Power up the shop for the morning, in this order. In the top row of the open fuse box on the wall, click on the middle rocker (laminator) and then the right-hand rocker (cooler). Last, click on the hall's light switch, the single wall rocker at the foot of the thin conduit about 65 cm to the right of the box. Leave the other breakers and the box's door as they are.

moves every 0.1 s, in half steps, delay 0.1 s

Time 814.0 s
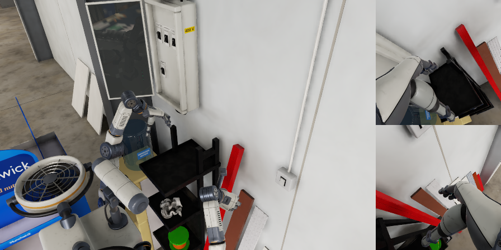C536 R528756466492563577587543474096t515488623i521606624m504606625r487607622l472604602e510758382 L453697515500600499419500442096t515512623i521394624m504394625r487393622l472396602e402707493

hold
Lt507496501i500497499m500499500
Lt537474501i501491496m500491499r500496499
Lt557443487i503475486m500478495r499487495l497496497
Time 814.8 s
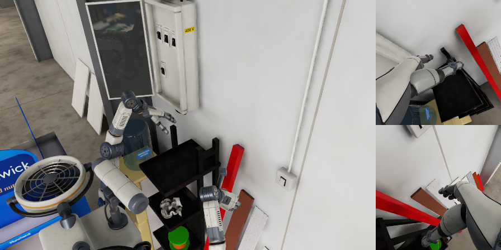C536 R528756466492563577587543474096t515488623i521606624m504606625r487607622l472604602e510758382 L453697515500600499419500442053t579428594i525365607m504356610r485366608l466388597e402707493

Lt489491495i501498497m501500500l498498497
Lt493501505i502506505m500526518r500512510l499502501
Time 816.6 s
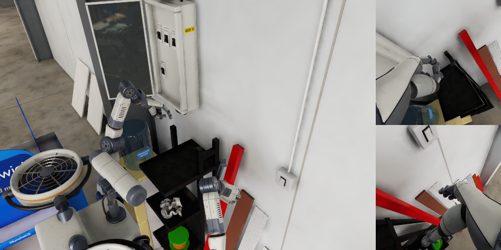C536 R528743466492563577587543474096t515488623i521606624m504606625r487607622l472604602e510745383 L453684515500600499419500442000t533422594i529390621m506460564r490462559l478463555e406695489

R500456500e500456500 L499456501e497458503
R500458500e500456500 L499456501e497458503
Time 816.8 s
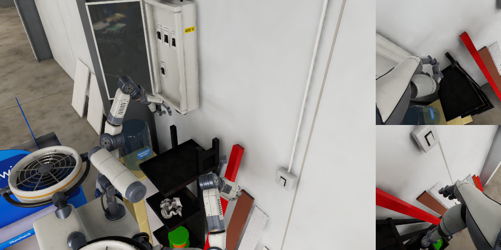C536 R528738466492563577587543474096t515488623i521606624m504606625r487607622l472604602e510741383 L453679515500600499419500442000t533422594i529390621m506460564r490462559l478463555e407690489

R500458500e500458500 L500456500e499458501
R500458500e500458500 L503458500e499458501
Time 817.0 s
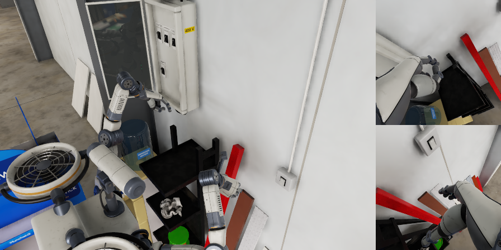C536 R528733466492563577587543474096t515488623i521606624m504606625r487607622l472604602e510736383 L453675515500600499419500442000t533422594i529390621m506460564r490462559l478463555e406685489

R500458500e500458500 L501458501e497458503
R500456500e500456500 L500456500e501458499
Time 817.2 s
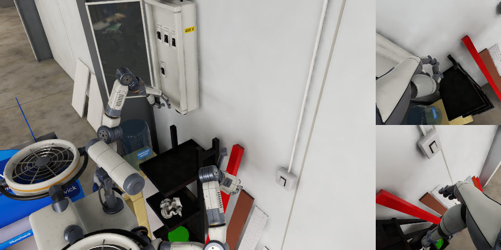C536 R528729466492563577587543474096t515488623i521606624m504606625r487607622l472604602e510731383 L453670515500600500419500442000t533422594i529390621m506460564r490462559l478463555e406680489

R500454500e500454500 L500454500e504456496
R500456500e500456500 L500456500e500458500
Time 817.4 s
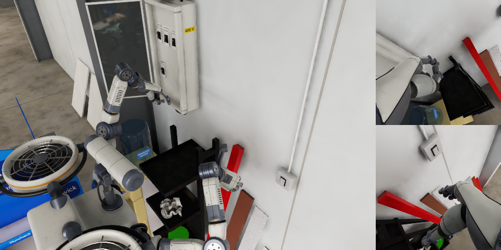C536 R528724466492563577587543474096t515488623i521606624m504606625r487607622l472604602e510726383 L453665515500600499419500442000t533422594i529390621m506460564r490462559l478463555e406675489

R500456500e500456500 L500456500e499458501
R500458500e499456499 L500456500e499458501
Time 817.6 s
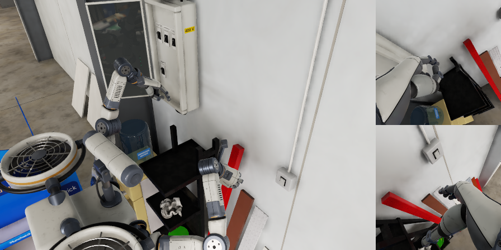C536 R528719466492563577587543474096t515488623i521606624m504606625r487607622l472604602e510721383 L453660515500600499419500442000t533422594i529390621m506460564r490462559l478463555e407671489

R500458500e500456497 L500458500e495456506
R500464500e500462497 L500464500e480460522
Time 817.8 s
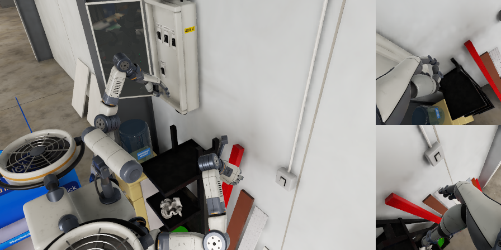C536 R528714466492563577587543474096t515488623i521606624m504606625r487607622l472604602e510717383 L453655515500600499419500442000t533422594i529390621m506460564r490462559l478463555e407666489

R500476500e501470496 L500476500e471468528
R500488500 L499488501e482482516
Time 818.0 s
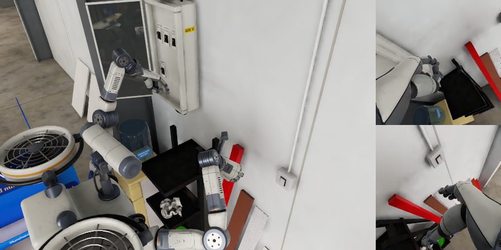C536 R528710466492563577587543474096t515488623i521606624m504606625r487607622l472604602e510712383 L453651515500600499419499442000t533422594i529390621m506460564r490462559l478463555e405661491

R500496500
hold
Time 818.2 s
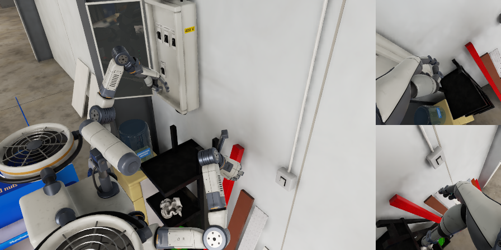C536 R528709466492563577587543474096t515488623i521606624m504606625r487607622l472604602e510710382 L453650515500600500419499442000t533422594i529390621m506460564r490462559l478463555e402659494

hold
hold
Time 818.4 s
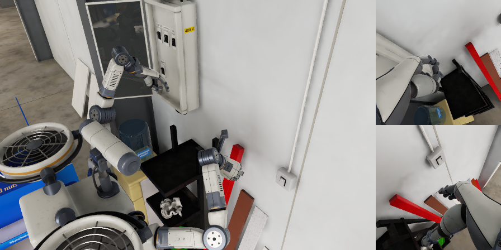C536 R528709466492563577587543474096t515488623i521606624m504606625r487607622l472604602e510710382 L453650515500600499419500442000t533422594i529390621m506460564r490462559l478463555e402659494

L500498503
L495498517500498494500
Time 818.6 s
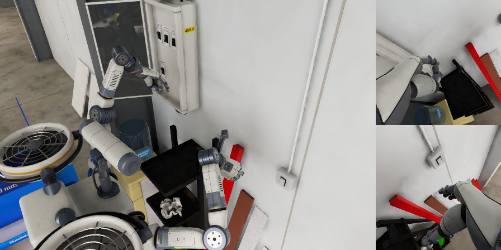C536 R528709466492563577587543474096t515488623i521606624m504606625r487607622l472604602e510710382 L453650515500600499419500442000t533422594i529390621m506460564r490462559l478463555e402659493

L490498534502494489500
L481494559503492481500
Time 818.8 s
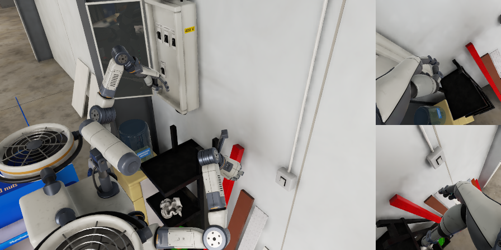C536 R528709466492563577587543474096t515488623i521606624m504606625r487607622l472604602e510710382 L453650516501600499419501441000t533422594i529390621m506460564r490462559l478463555e402660494

L476492576503490476500
L477492587502486472500
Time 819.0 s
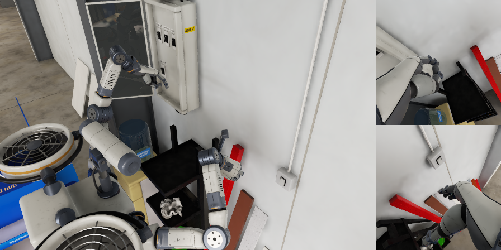C536 R528709466492563577587543474096t515488623i521606624m504606625r487607622l472604602e510710382 L452649522508600501421507439000t533422594i529390621m506460564r490462559l478463555e397661498

L477492596503484467500
L480494596504484466500
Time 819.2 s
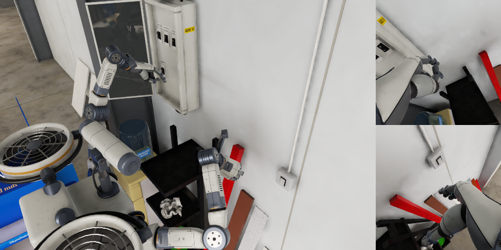C536 R527709466492563577587543474096t515488623i521606624m504606625r487607622l472604602e510710382 L449649532518598502425515435000t533422594i529390621m506460564r490462559l478463555e393663503

L482496590504484466500
L485496587504484466500
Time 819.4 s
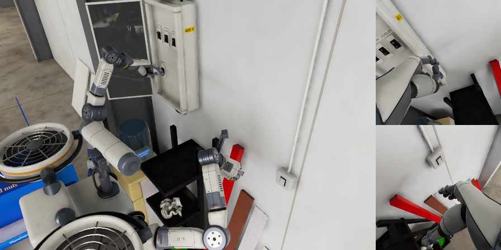C536 R528709466492563577587543474096t515488623i521606624m504606625r487607622l472604602e510710382 L448648542530595505432525431000t533422594i529390621m506460564r490462559l478463555e388666508

L488494581503484467500
L490494578504484469500e483542542
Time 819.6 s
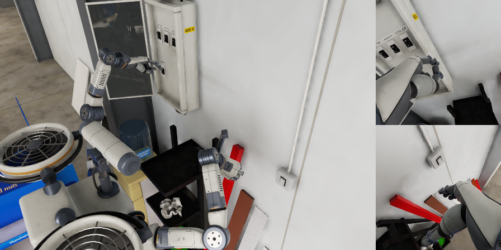C536 R527709466492563577587543474096t515488623i521606624m504606625r487607622l472604602e510710382 L446647552541591509440534428000t533422594i529390621m506460564r490462559l478463555e383670513

L495496577506484467500
L497498574504484466500
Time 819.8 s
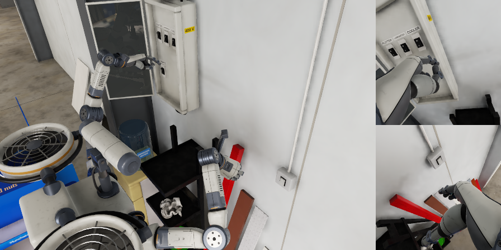C536 R527709466492563577587543474096t515488623i521606624m504606625r487607622l472604602e510710382 L446647561551585512449541425000t533422594i529390621m506460564r490462559l478463555e382674517

L500498568504486466500
L503498565504486466500
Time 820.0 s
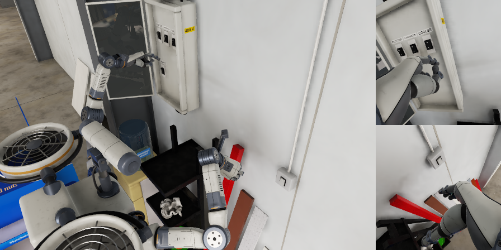C536 R528709466492563577587543474096t515488623i521606624m504606625r487607622l472604602e510710382 L446646569560578517459548423000t533422594i529390621m506460564r490462559l478463555e380679521

L505498562504484466500
L509498558503484467500
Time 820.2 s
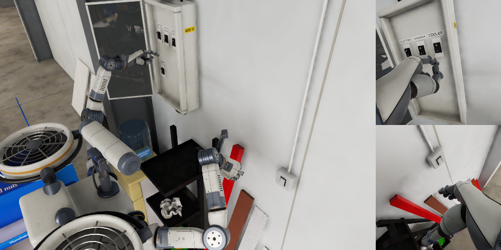C536 R527709466492563577587543474096t515488623i521606624m504606625r487607622l472604602e510710382 L446646577569569522470554422000t533422594i529390621m506460564r490462559l478463555e378683524

L512500558503484467500
L515500555504484466500
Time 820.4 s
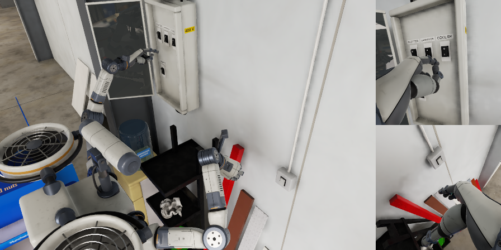C536 R528709466492563577587543474096t515488623i521606624m504606625r487607622l472604602e510710382 L448645583575561527481558421000t533422594i529390621m506460564r490462559l478463555e377686526

L515498549504484466500
L517498546504484466500
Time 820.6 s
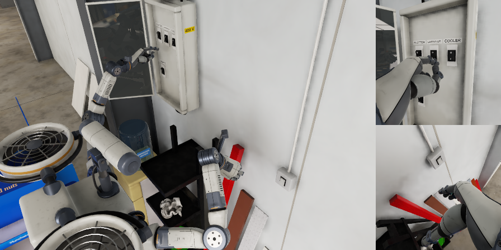C536 R528709466492563577587543474096t515488623i521606624m504606625r487607622l472604602e510710382 L449645589580551532494561421000t533422594i529390621m506460564r490462559l478463555e377689527

L520498543504484466500
L524500539503484467500
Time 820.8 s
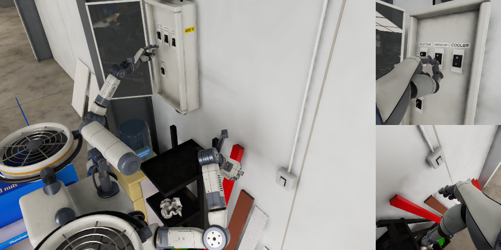C536 R527709466492563577587543474096t515488623i521606624m504606625r487607622l472604602e510710382 L451644595584539538506562422000t533422594i529390621m506460564r490462559l478463555e377691529

L524500536503484467500e517506505
L525500529503486470500e520502505
